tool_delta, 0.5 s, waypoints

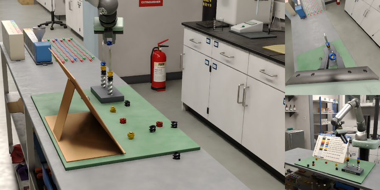R -126 387 1837, -2 73 68, 100 0 3, 21. Base. Camera 661, 0 32 95, 100 -1 0

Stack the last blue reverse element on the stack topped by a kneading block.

R512501524499500501479 B500500500
